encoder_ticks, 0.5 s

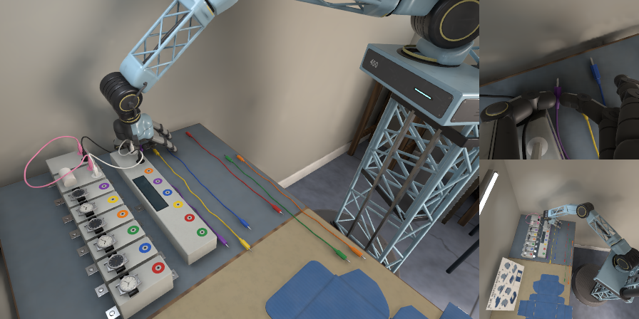R joints 18 79 26 63 118 -58 23, 871 -175 15, -6 -38 -92, -99 -11 11, 4, tips 0 -17 158, 30 98 175, 0 10 160, -30 106 170. Torso joints 694. Base. Camera 756 662 612, -22 -76 -61, -97 21 9
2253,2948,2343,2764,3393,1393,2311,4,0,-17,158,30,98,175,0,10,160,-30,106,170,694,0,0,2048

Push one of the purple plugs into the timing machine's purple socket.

2265,2795,2370,2944,3396,1386,2365,0,0,-4,151,30,104,172,0,-10,148,-30,104,172,694,0,0,2048
